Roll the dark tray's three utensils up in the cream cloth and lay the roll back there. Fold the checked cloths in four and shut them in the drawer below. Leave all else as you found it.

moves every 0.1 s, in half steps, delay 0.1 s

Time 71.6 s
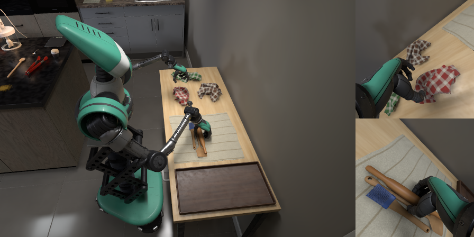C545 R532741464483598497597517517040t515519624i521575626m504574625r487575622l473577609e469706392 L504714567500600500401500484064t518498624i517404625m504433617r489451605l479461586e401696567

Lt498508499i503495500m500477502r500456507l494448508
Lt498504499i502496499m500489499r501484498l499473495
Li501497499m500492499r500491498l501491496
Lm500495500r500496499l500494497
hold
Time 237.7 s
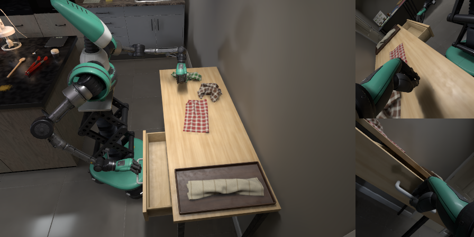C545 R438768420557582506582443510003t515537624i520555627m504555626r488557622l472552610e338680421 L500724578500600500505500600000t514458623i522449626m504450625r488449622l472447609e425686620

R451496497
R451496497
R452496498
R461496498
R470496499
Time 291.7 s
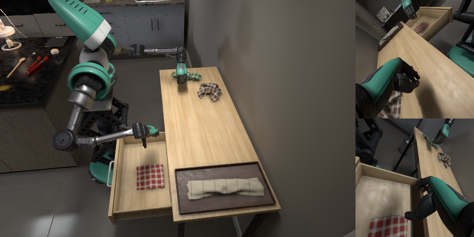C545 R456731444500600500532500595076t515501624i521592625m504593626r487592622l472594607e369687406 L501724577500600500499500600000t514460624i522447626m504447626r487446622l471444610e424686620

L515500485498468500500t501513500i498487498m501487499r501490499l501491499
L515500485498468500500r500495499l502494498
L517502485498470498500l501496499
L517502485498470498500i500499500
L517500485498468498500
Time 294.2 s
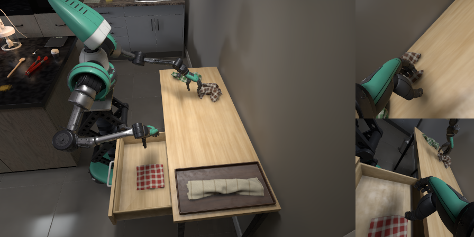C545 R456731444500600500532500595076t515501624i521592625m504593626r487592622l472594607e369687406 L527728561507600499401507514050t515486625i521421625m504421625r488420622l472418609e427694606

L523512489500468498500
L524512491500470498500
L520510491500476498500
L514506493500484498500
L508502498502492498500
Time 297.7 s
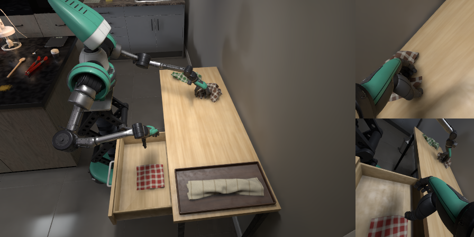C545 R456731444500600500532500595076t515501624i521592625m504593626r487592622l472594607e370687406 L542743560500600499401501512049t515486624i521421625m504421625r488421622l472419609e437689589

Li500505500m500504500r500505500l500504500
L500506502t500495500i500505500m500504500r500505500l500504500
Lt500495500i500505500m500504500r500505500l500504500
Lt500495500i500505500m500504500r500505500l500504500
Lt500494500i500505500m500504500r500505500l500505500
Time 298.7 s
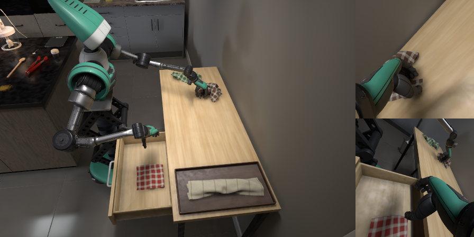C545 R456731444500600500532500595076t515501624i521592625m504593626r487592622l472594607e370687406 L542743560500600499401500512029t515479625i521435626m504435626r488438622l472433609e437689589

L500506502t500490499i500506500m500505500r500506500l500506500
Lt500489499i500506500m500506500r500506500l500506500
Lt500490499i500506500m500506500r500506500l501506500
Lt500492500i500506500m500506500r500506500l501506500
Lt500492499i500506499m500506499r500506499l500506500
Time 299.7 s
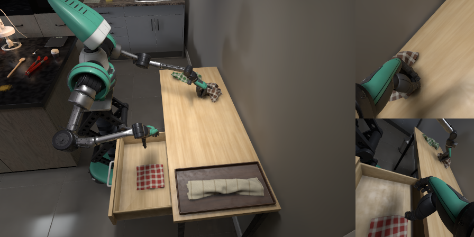C545 R456731444500600500532500595076t515501624i521592625m504593626r487592622l472594607e370687406 L541743560500600499401500512001t514466626i521451625m504451626r487453621l472450610e437689590

Lt502479493i499509497m500506497
Lt503470488i498514494m501509495
Lt504469487i498516493
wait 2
Lt503471487m500509495
L500508500
hold
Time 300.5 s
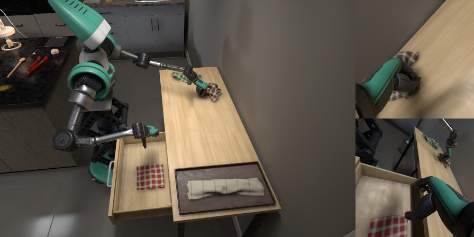C545 R456731444500600500532500595076t515501624i521592625m504593626r487592622l472594607e370687406 L541743560501600499401501512000t515462625i521451625m504452626r487453621l472451610e437689590

Lm503508496
L500506502
hold
hold
hold
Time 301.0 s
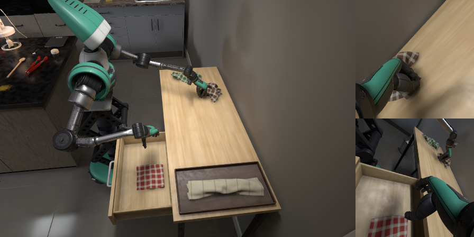C545 R456731444500600500532500595076t515501624i521592625m504593626r487592622l472594607e370687406 L542743560501600499401501512000t515462625i521451625m505452626r487453621l472451610e437689590

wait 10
L500498500
L498492500
L498482500
L496474500
L496468500
L496468500
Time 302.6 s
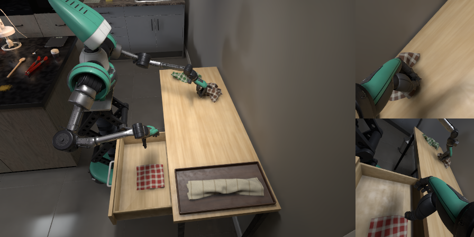C545 R456731444500600500532500595076t515501624i521592625m504593626r487592622l472594607e370687406 L541740560500600500401500512000t515461625i521451625m505451626r487453621l472451610e437689591

L498470500
L498472500
L498476500
L498482500
hold
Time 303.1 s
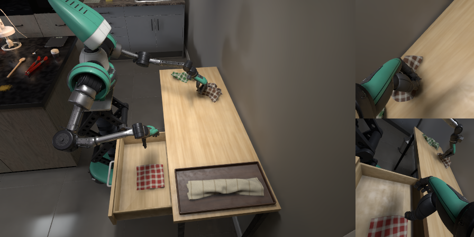C545 R456731444500600500532500595076t515501624i521592625m504593626r487592622l472594607e370687406 L541732560500600499401501512000t515461625i521451625m505451626r487453621l472451610e437688593

hold
hold
R508494504502506506500t500503500i500498500m500498500r500498500l500499501 L498484500498500500500
R516488505505510510500t500509500i500492500m500492500r500492500l500493502 L494466502494500498500
R524480509509516514500t500512500i500488500m500489500r500489500l500489502 L492448504490498497500
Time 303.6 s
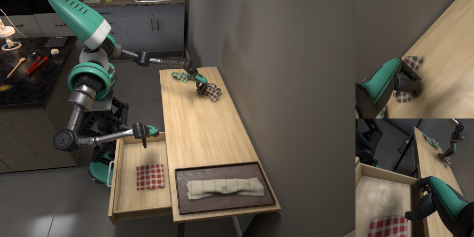C545 R456731444499600501533500594075t515502624i521592625m504592626r487592622l472594607e370687405 L540730560500600499401500512000t515461625i521451625m505451626r487453621l472451610e437687594

R529478513511520517500t500502500i500499500m500497500r500495500l500495501 L488442507486498497500
R533476512513524519500t500507500i500497500m500498499r500495500l500496499 L486434505486500495500
R533476512513524519500t500501500i500498500m500497500r500498500l500502499 L486436505486500495500
R531476514513522519500t500504500m500495500r500496500l500497500 L484436503486498497500
R531478514511522519500t500501500i500499500m500499500l500498500 L484436505486498497500
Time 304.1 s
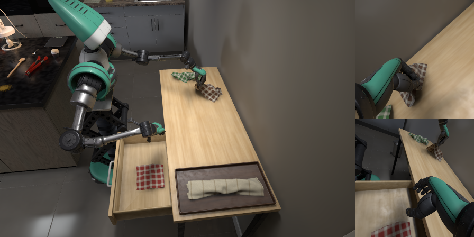C545 R463726447484598511550498587056t515512624i521583626m504584625r487582622l472584609e380684402 L538715560505599488401506511000t515462625i521451625m505451626r487453621l472451610e435688600

R529478515511522519500t501512499i500495499m500498499 L482436503486500495500
R527478515513524519500t500501500i500498500m500498500 L482438503486500495500e491496526
R525480515513524517500t500505500i500496500m500497500 L480440503484498497500
R523482515515522517500t500495500i500501500m500499500 L480442503486498497500
R523480515517520515500t500497500 L478442503486498497500
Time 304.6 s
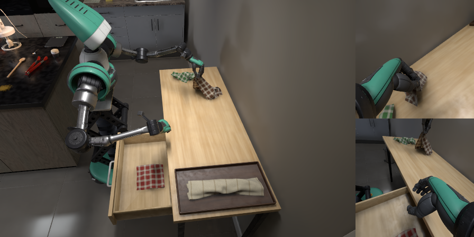C545 R470720452471592526566500575047t515517624i521579625m504579625r487580622l472582609e389680399 L533699561510596476401512508000t515462625i521451625m505451626r487453621l472451610e432687606

R521480515521520513500 L476442501486498497500
R521482515521522511500 L474442501484498499500
R519482515523522513500 L472444501484498499500
R519482517523522513500 L470444502486498499500
R517484517523520513500 L468444500486498497500
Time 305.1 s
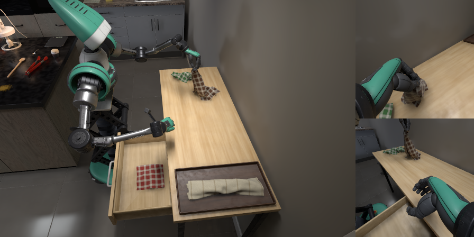C545 R475715457467582547579497561050t515515624i521579625m504579625r487580622l472582609e392680400 L527684560513592463401516504000t515462625i521451625m505451626r487453621l472451610e430687610

R517484517521520511500 L468444500486498497500
R517484517521520511500 L468446502486498499500
R515484519521522513500e496494498 L466448500486500499500
R513486519521522513500e497464486 L466450500484500499500
R513488519521520513500e501452482 L466452500484498499500
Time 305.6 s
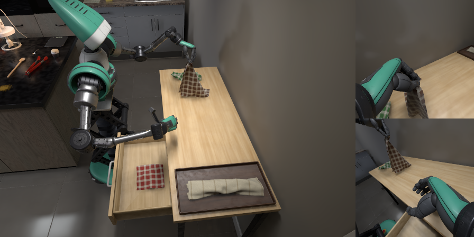C545 R479710461468568566588496547050t515515624i521579625m504579625r487580622l472582609e392681400 L520671560516587454402518501000t515462625i521451625m505451626r487453621l472451610e429687613

R513490519523520511500e501454484 L468456502486498497500
R513490519523522511500e499468490 L468456500488498497500
R513492519522522509500e498486496 L470458500488498499500
R511490521524520505500e492502500 L470460498488498499500
R511492521524520503500e492508502 L470462498490498499500
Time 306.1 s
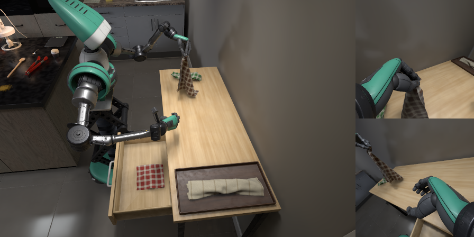C545 R483706468477549584596500527050t515515624i521580625m504579625r487580622l472582609e392672397 L511658559519579442402521496000t515462625i521451625m505451626r487453621l472451610e427688615

R509492522526520501500e488510503 L470462498492498498500
R509494522526522501500e488514505 L470462498492498498500
R509494524526522501500e486520507 L472464497490498499500
R509494526524520501500e488526509 L472466497490496499500
R509496526524520501500e487532511 L470470496492496498500
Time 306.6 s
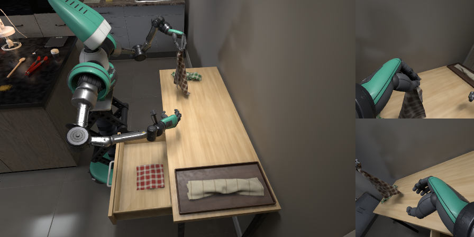C545 R486704473491530595599498511050t515515624i521580625m504579625r487580622l472582609e389675398 L504649558522575437403522493000t515462625i521451625m505451626r487453621l472451610e427687616

R507496524524522501500e485538515 L470470496492498498500
R507496524526522501500e481544519 L472470497492498498500
R505498526524520501500e483550525 L472472497492498498500
R505498522520516501500e485544523 L476478497494498498500
R503498516514512501500 L484486497494500498500
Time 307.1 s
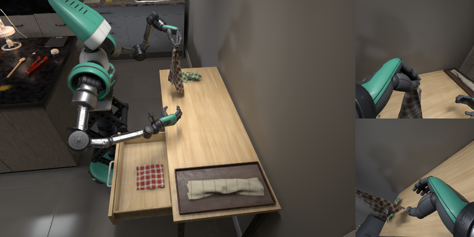C545 R489702480509508599600499492050t515515624i521580625m504579625r487580622l472582609e385685402 L496641557525569432403523488000t515462625i521451625m505451626r487453621l472451610e427687616

R502500508
hold
L500500500
hold
hold
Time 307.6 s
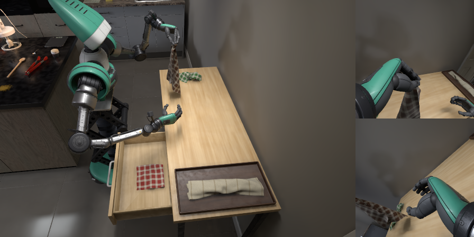C545 R490702483515500599599500485050t515515624i521580625m504579625r487580622l472582609e384689404 L494639556526567430404524487000t515462625i521451625m505451626r487453621l472451610e427687616

hold
hold
hold
hold
hold
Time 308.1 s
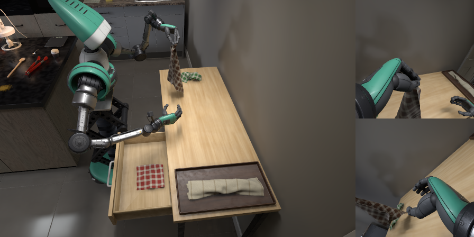C545 R490702483515500599599500485050t515515624i521580625m504579625r487580622l472582609e384689404 L494639556526567430404524487000t515462625i521451625m505451626r487453621l472451610e427687616

hold
hold
hold
hold
hold
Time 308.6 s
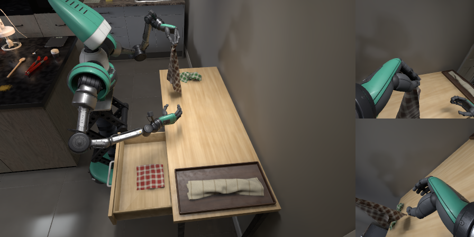C545 R490702483515500599599500485050t515515624i521580625m504579625r487580622l472582609e384689404 L494639556526567430404524487000t515462625i521451625m505451626r487453621l472451610e427687616

hold
hold
hold
hold
hold
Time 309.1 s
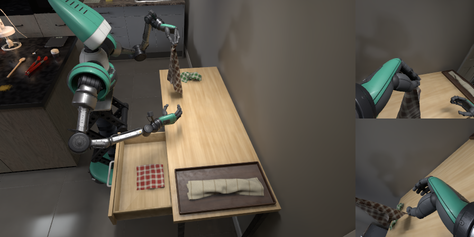C545 R490702483515500599599500485050t515515624i521580625m504579625r487580622l472582609e384689404 L494639556526567430404524487000t515462625i521451625m505451626r487453621l472451610e427687616

hold
hold
hold
hold
hold
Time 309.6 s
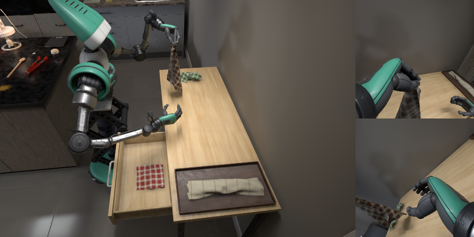C545 R490702483515500599599500485050t515515624i521580625m504579625r487580622l472582609e384689404 L494639556526567430404524487000t515462625i521451625m505451626r487453621l472451610e427687616

hold
hold
hold
hold
hold
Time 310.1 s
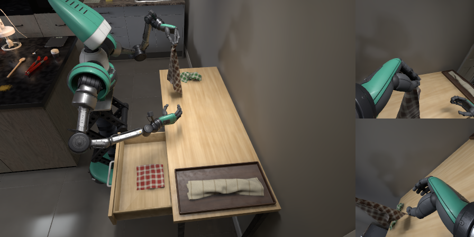C545 R490702483515500599599500485050t515515624i521580625m504579625r487580622l472582609e384689404 L494639556526567430404524487000t515462625i521451625m505451626r487453621l472451610e427687616

hold
hold
hold
hold
hold
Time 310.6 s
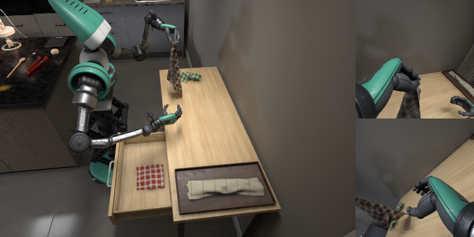C545 R490702483515500599599500485050t515515624i521580625m504579625r487580622l472582609e384689404 L494639556526567430404524487000t515462625i521451625m505451626r487453621l472451610e427687616

hold
hold
hold
hold
hold
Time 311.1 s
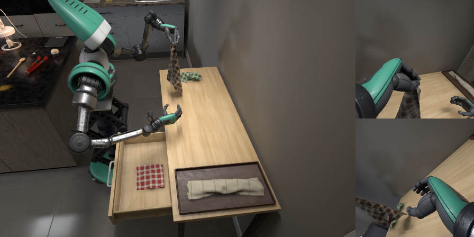C545 R490702483515500599599500485050t515515624i521580625m504579625r487580622l472582609e384689404 L494639556526567430404524487000t515462625i521451625m505451626r487453621l472451610e427687616

R501500514500496500500
R503500528500492500500
R506498544500490500500
R507498556500488500500
R507498562500484500500
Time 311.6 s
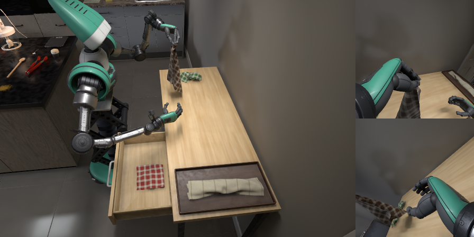C545 R490702488511500599599500489050t515515624i521580625m504579625r487580622l472582609e388690404 L494639556526567430404524487000t515462625i521451625m505451626r487453621l472451610e427687616

R507500562500484500500
R507500562500484500500
R505500562500486500500
R505498562500486500500e559494509
R507498562498486500500e561492511
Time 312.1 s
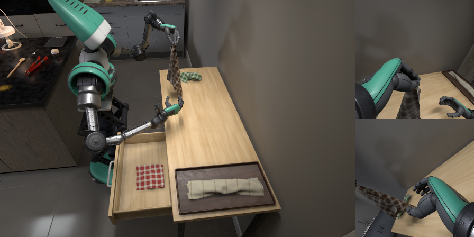C545 R491702502498500600600500502050t515515624i521580625m504579625r487580622l472582609e401692407 L494639556526567430404524487000t515462625i521451625m505451626r487453621l472451610e427687616

R507498560498484500500e559496517
R507500562500484500500e557498521
R507498562500484500500e555498523
R507498560498486500500e553498525
R504500548498490500500e543496520
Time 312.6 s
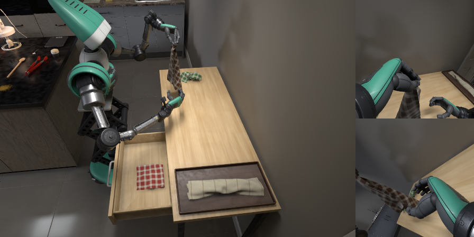C545 R493702520483499599599500517050t515515624i521580625m504579625r487580622l472582609e416691412 L494639556526567430404524487000t515462625i521451625m505451626r487453621l472451610e426687616

R502500534500492500500e531494514
R501500516
hold
hold
hold
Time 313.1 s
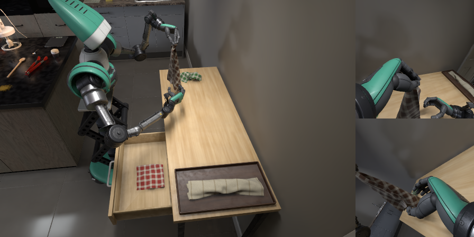C545 R493702528477499597597500523050t515515624i521580625m504579625r487580622l472582609e423691416 L494639556526567430404524487000t515462625i521451625m505451626r487453621l472451610e426687616

R500498500
hold
hold
hold
hold
R498500508t500502500i500499500m500499500r500498500l500499500
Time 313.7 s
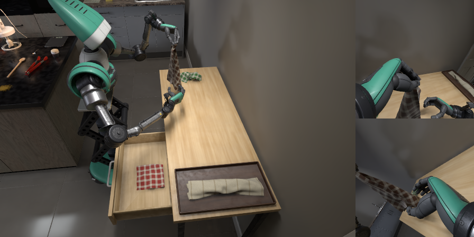C545 R493702528477499597597500523050t515515624i521580625m504579625r487580622l472582609e423690416 L494639556526567430404524487000t515462625i521451625m505451626r487453621l472451610e426687616

R497498520t500503500m500499500r500497500l500497500
R496498532500502500500t500510499i500495500m500498500
R494498538t500501500i500499500m500500501
R492500542498504500500t500508499i500496500m500497500
R492498542t500496500i500500501m500498500
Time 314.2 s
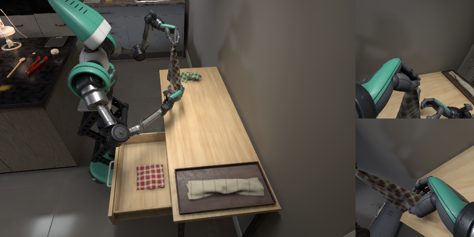C545 R492701535478499598598500522042t515520624i521577625m504578626r487577622l472579609e424692419 L494639556526567430404524487000t515462625i521451625m505451626r487453621l472451610e426687616

R492498542500502498500
R492498540500502498500i500501500
R494498532
R495498522500502500500
hold
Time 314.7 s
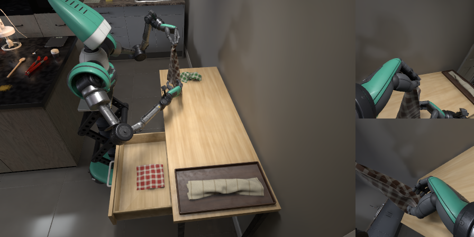C545 R490701544480500598598500520044t515517624i521576625m504576625r487577622l472579609e427696424 L494639556526567430404524487000t515462625i521451625m505451626r487453621l472451610e426687616

R498500504
hold
hold
Rt500502500i500497500m500497500r500497500l500497500
Rt500505500i500495500m500495500r500494500l500495500
Rm500495500
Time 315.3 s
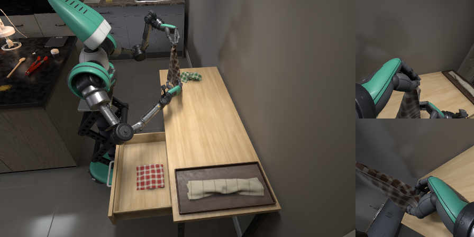C545 R490701545480500598598500520042t515518624i521575625m504575625r487576622l472577609e427697425 L494639556526567430404524487000t515462625i521451625m505451626r487453621l472451610e426687616

Ri500495500m500495500r500494500l500495500
Rt500503500i500495500m500495500r500494500l500495500
Ri500495500m500495500r500494500l500495500
Rt500503500i500495500m500495500r500494500l500495500
Rt500503500i500495500m500495500r500494500l500495500
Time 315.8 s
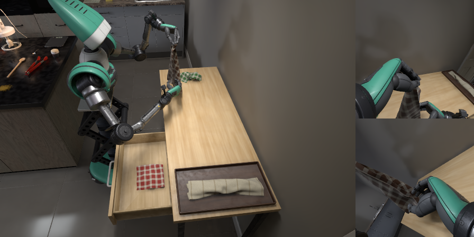C545 R490701545480500598598500520029t515523624i521567625m504567625r487566622l472570609e427697425 L494639556526567430404524487000t515462625i521451625m505451626r487453621l472451610e426687616

Rt500503500i500495500m500495500r500494500l500495500
Rt500504500i500495500m500495500r500494500l500495500
Ri500495500m500495500r500494500l500495500
Rt500504500i500495500m500495500r500494500l500495500
Rt500504500i500495500m500495500r500494500l500495500
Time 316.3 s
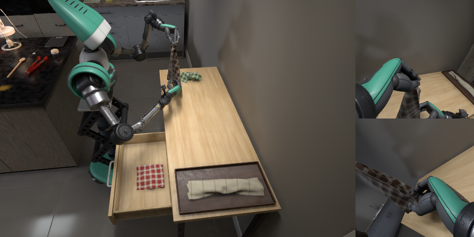C545 R490701545480500598598500520017t515528624i521560625m504559625r487557622l472562609e427697425 L494639556526567430404524487000t515462625i521451625m505451626r487453621l472451610e426687616

Rt500504500i500495500m500495500r500495499l500494500
Rt500504500i500494500m500495500l500494500
Rt500504500i500494500m500495500l501495500
Rt500504501
Rt500504500i500494498m500495499r500496500l500495500
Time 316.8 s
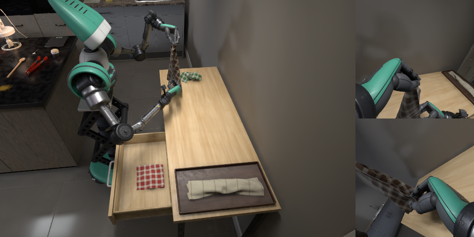C545 R490701545480500598598500520003t515534624i521552626m504552626r487551621l472554609e427697425 L494639556526567430404524487000t515462625i521451625m505451626r487453621l472451610e426687616

Rt500505500m500495500
Rt500507500
Rt500508498m500498499
Rt501519494i499491497m500495497
Rt502528488i498485494m501492495
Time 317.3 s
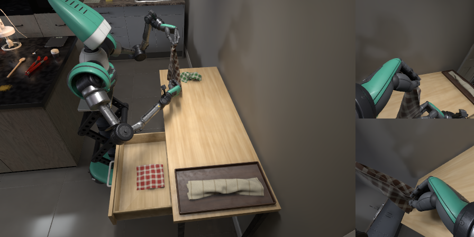C545 R490701545480500598598500520001t515535626i522551625m504550627r487547621l472549609e427697425 L494639556526567430404524487000t515462625i521451625m505451626r487453621l472451610e426687616

Rt503530487i497483493m501491495
Rt503531487
hold
hold
Rm501490495
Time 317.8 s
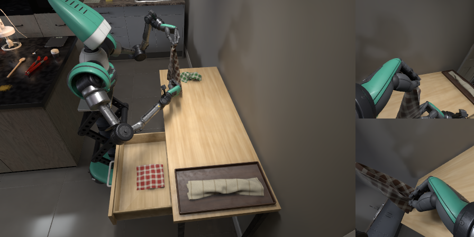C545 R490701545480500598598500520000t516534626i524548625m504551627r487547621l472549609e427697425 L494639556526567430404524487000t515462625i521451625m505451626r487453621l472451610e426687616

hold
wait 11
R503496486494504498500 L498502504498498500500
R507492472486506499500 L497504510494498502500
R508486456480510497500 L495508514490500505500
R509482447474512495500 L493512516486500505500
